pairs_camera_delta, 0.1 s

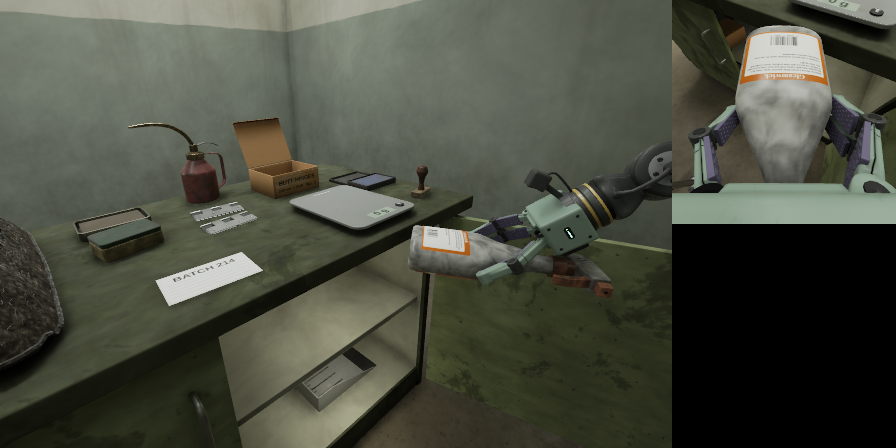R 229 55 533, -75 49 44, 27 -38 88, 101. Camera 824, -4 -92 -39

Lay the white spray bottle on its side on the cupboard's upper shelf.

position x=+1 y=+17 z=+6 rotation rx=+0.1 ry=-0.1 rz=+0.3 grip=-9
